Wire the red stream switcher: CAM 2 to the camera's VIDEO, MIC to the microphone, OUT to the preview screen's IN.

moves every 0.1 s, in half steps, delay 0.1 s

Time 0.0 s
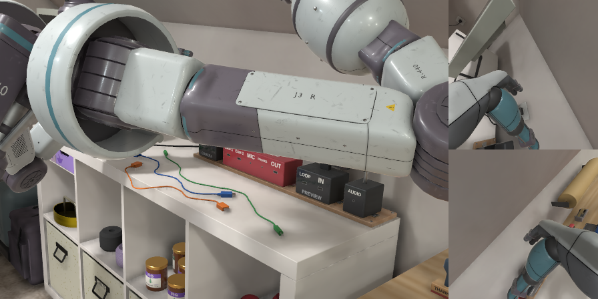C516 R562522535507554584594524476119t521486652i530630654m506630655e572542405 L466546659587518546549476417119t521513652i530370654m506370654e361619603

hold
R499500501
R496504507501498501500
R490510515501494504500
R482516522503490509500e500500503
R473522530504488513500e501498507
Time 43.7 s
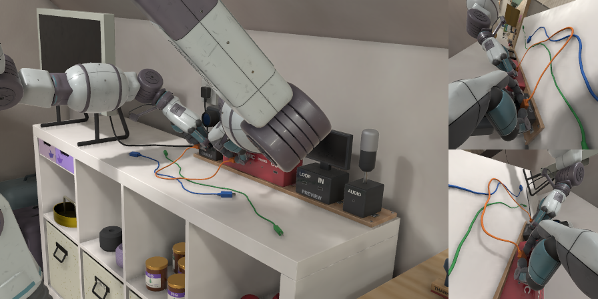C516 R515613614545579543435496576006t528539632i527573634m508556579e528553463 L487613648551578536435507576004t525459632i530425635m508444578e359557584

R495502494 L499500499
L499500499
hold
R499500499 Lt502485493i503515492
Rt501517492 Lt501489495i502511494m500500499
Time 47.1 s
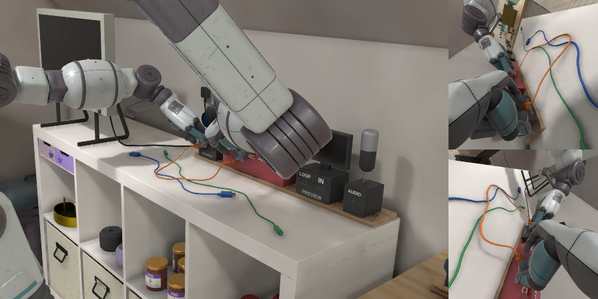C516 R512610611545579541437496578013t524535633i526582635m508554592e526555459 L484611646549579537435505576013t524465633i526418635m509446592e354556584

R490486463503534509500 L476482489490482501500
R496486457503536509500 L476482492491480503500
R499488452504538510500 L472486493491480503500
R502490449504540510500 L470486495490480504500
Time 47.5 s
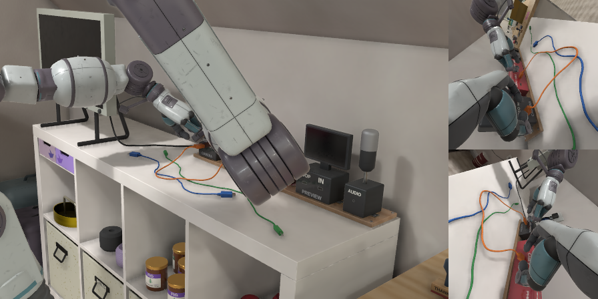C516 R510607603548582532456490589013t524535633i526582635m508554593e516564451 L479607644545581537427510568013t524465633i526418635m509446593e346556582

R502492446504540510500 L470488498490480504500
R505494444503540509500 L469488499490480504500
R505496441503540509500 L470490498490480504500
R509496437503540509500 L469490502490480504500
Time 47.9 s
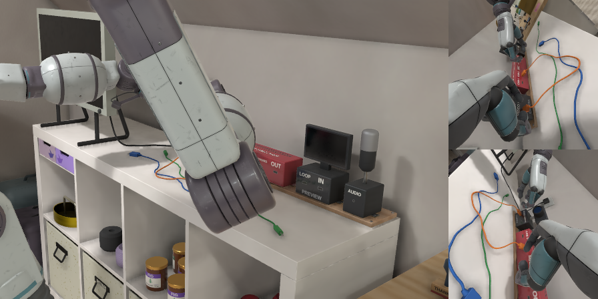C516 R511606593549584523479486597013t524535633i526582635m508554593e503573442 L474604643538585537419512557013t524465633i526418635m509446593e340555581

R509498434503540509500 L470490503491480503500
R511498432503540509500 L467492503493480504500
R512498431503540509500 L467494503491480505500
R514500427503538509500 L467492506490480504500
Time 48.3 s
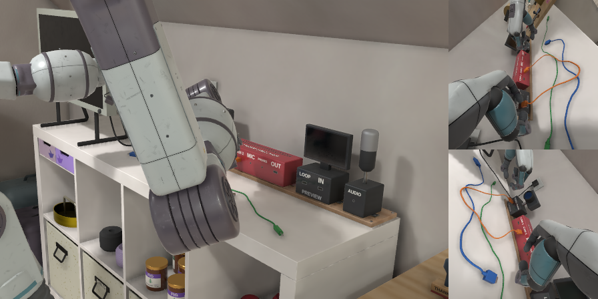C516 R513605578546588510511483598013t524535633i526582635m508554593e490579434 L466603643530588536410513543013t524465633i526418635m509446593e333554579

R515502426503538509500 L467496506490480504500
R518504423503540509500e448512461 L466496507490480504500
R520502421503540509500 L464496509491480505500
R521504420501540510500 L464496509491480505500
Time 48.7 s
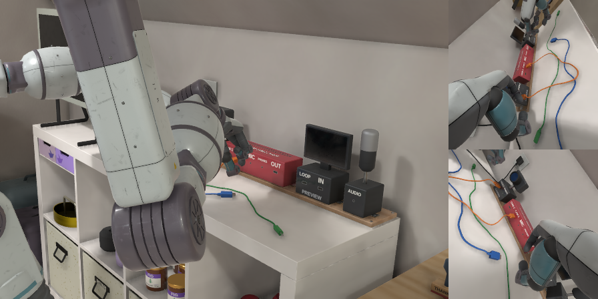C516 R516605562541591501538482591013t524535633i526582635m508554593e478582425 L459601644522592533405513528013t524465633i526418635m509446593e328553578

R521506420501540510500 L466496510493478504500
R523506419501540510500 L464500511490478504500
R523508416503538509500 L466502510490480504500
R526508416503538509500e456500467 L466500513490480504500
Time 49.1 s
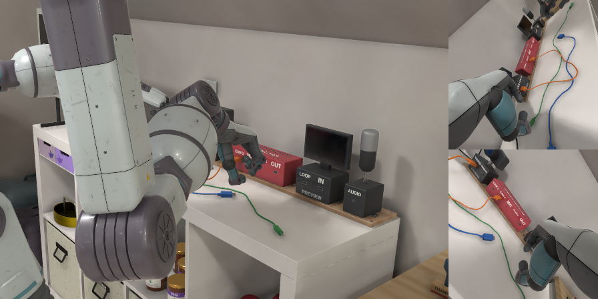C516 R520606545533594492563484576013t524535633i526582635m508554593e468583418 L451601646515594530402511513013t524465633i526418635m509446593e324552576

R527512417501538510500e458498473 L467504512491480505500
R528512419501540510500e460498480 L467504514491480505500
R527516423501540510500e460500483 L470506517493480504500
R525520424501538510500e487496477 L471512516490480504500
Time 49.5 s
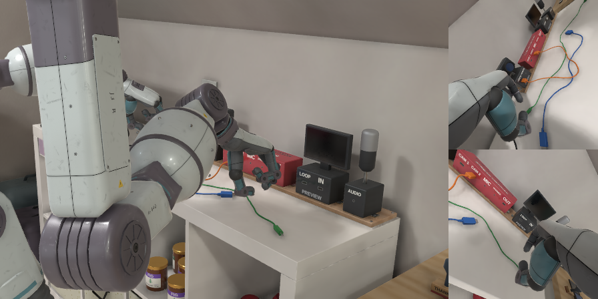C516 R525608528523596487582488557013t524535633i526582635m508554593e459583411 L444601649508596525400509498013t524465633i526418635m509446593e321552574

R525520436501536510500e508494476 L477516513490480504500
R524518450503532509500e506496489 L485512514493482504500
R518522467501526507500e491502505 L491516508494486503500
R511520482500520506500 L497516508496490501500
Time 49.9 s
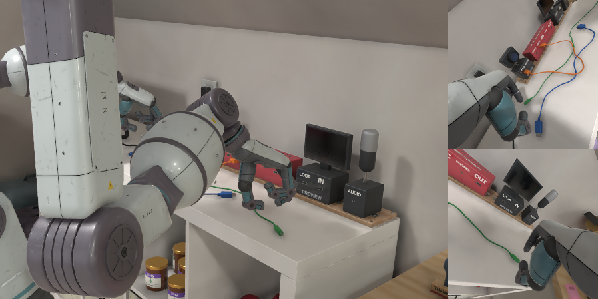C516 R530612514513598485594493534013t524535633i526582635m508554593e458582407 L439604651503598520401506484013t524465633i526418635m509446593e321553573

R507510496500514503500 L498510507499494501500
hold
L501502499
L501500499
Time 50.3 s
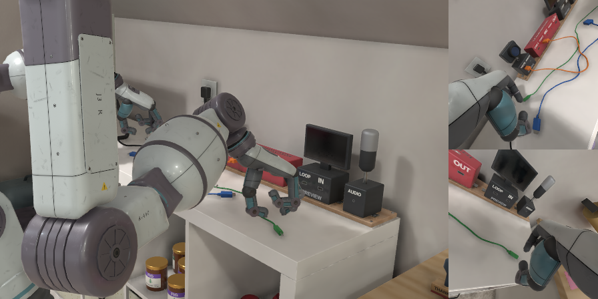C516 R531614512508598484597496524013t524535633i526582635m508554593e455583410 L438606652501598518402505479013t524465633i526418635m509446593e322554572

hold
hold
R503504506 L514508506
R505508512 L529516511
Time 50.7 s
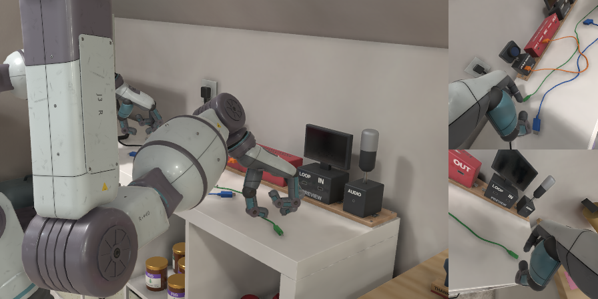C516 R531614512508598484597496524013t524535633i526582635m508554593e455583410 L439606652501598518402505479013t524465633i526418635m509446593e322554572

R511514517500498500500e530500505 L547526519
R513518520e534498504 L557532523
R514524517500498500500e524498505 L560538523500498500500
R505526514 L557538520
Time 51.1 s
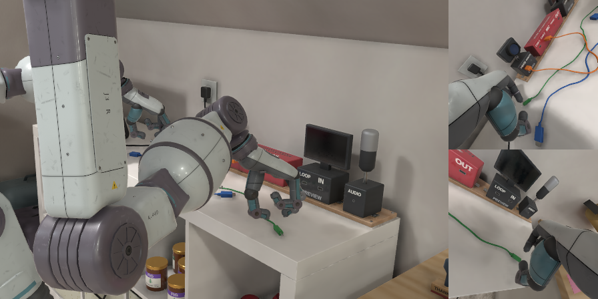C516 R533617515509598483597495525013t524535633i526582635m508554593e460583411 L447611656501598518402505479013t524465633i526418635m509446593e332557575

R501528507500498500500 L543542517
R501522504 L531542512
R501516501 L520536506
R500514500501500501500 L510528502
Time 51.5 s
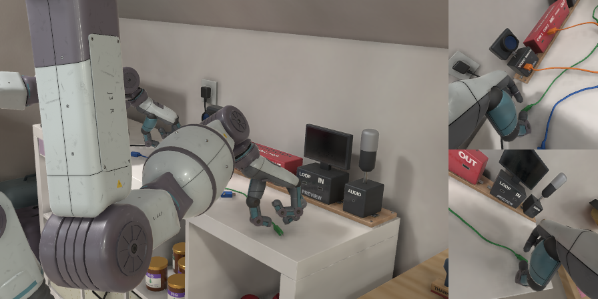C516 R534622517509598483597496526013t524535633i526582635m508554593e460583412 L456620659501598517402505479013t524465633i526418635m509446593e343560576

R500514500 L503520500
R500514500 L500516500
R500510500 L497514500
R500508500 L497510500
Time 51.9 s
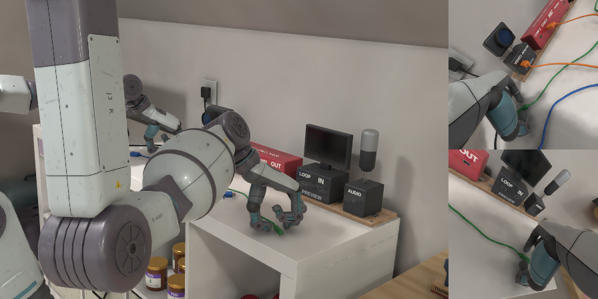C516 R534625517508598484597496526013t524535633i526582635m508554593e460583412 L457624660501598518402505479013t524465633i526418635m509446593e346561575

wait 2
L500504500
Rt500502500i500498500m500500499
Rt500503499i500496499m500499496
hold
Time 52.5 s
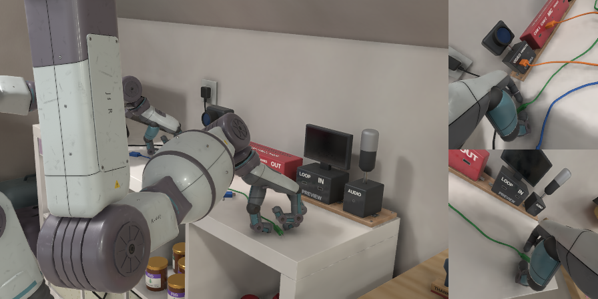C516 R534626517508598484597496526013t524535633i526581635m508554592e460583412 L457625660501598518402505478012t524465633i526418635m509446593e346561575

Rt500503499m500500496 Lt500499500i500502500
Rt501504499i501496499m500500496 Lt500496500i500505500
Rm500500496
Rt500503500m500500496 Li500505500
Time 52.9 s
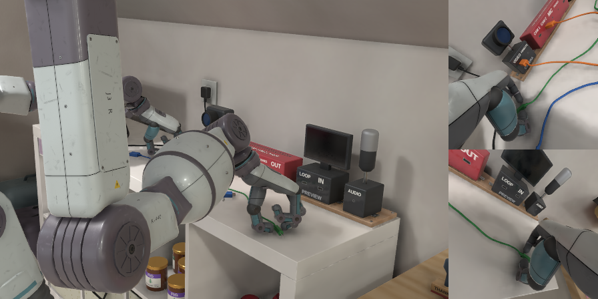C516 R534626517508598484597496526007t524539632i527577633m509554587e460583412 L457625660501598518402505478011t524464633i526420635m509446593e346561575

Rt500503500i500497500m500500496 Lt500498500i500504500
Rt500503500m500500496 Li500504500
Rt500503499i500497500m500500496 Lt500498500i500504500
Rt500503499i500497500m500501497 Lt500497501i500504501
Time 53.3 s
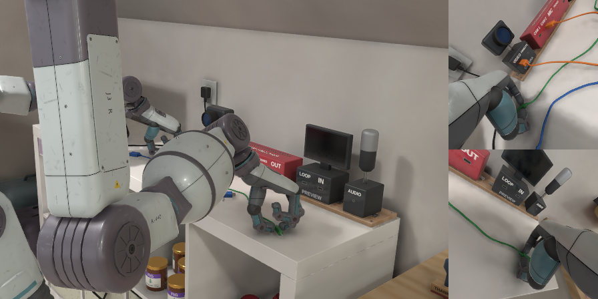C516 R534626517508598484597496526000t525543631i527573633m509554582e460583412 L457625660501598518402505478004t524460633i527426635m509446593e346561575

Rt500501501i500499501m500502498 Lt500497500i500504501
Rm500501501 Lt500496500i500504501
Rt500501501i500499501m500500503 Lt500496500i500505501
Rt500502500m500499504 Lt500500499i500501499
